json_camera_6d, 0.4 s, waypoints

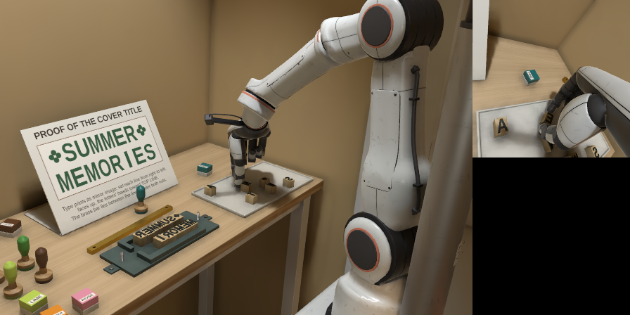R 2 49 1329, -6 91 41, -11 -41 90, 12, tips 21 42 176, 22 90 178, 9 62 105, -14 57 93, -30 56 84. Base. Camera 571, 5 -93 -37
{"arm": {"position": [0.002, 0.049, 1.329], "rotation": [-0.992, -0.007, -0.129, -0.115, -0.413, 0.903], "gripper": 0.012, "thumb": [0.021, 0.042, 0.176], "index": [0.022, 0.090, 0.178], "middle": [0.009, 0.062, 0.105], "ring": [-0.014, 0.057, 0.093], "little": [-0.030, 0.056, 0.084]}, "base": [0.000, 0.000, 0.000]}

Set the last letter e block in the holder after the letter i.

{"arm": {"position": [0.001, 0.049, 1.328], "rotation": [-0.992, -0.007, -0.129, -0.115, -0.414, 0.903], "gripper": 0.000, "thumb": [0.022, 0.049, 0.175], "index": [0.023, 0.082, 0.176], "middle": [0.009, 0.062, 0.098], "ring": [-0.014, 0.057, 0.088], "little": [-0.029, 0.057, 0.079]}, "base": [0.000, 0.000, 0.000]}
